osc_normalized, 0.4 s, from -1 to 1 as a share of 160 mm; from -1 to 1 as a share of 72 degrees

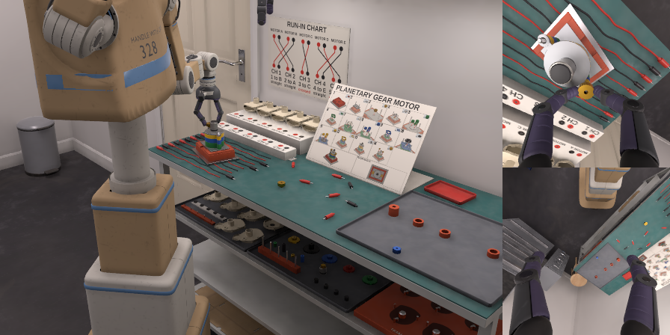R 385 -140 639, 0 0 -100, 0 100 0, 126, tips 0 -74 146, 0 74 147. L 80 642 118, 0 0 -100, -100 6 0, 19, tips 0 18 145, 0 -18 146. Base. Camera 520 -1330 809, -13 91 -40, 99 14 -1

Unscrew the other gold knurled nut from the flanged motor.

[0.000, 0.000, 0.000, 0.000, 0.000, 0.000, -1.00, 0.000, 0.000, 0.000, 0.000, 0.000, 0.000, 0.004, 0.000, -0.001, 0.004, 0.001, 0.711, 0.93, 0.000, 0.013, 0.016, 0.000, -0.024, 0.024, 0.000, 0.000, 0.000]
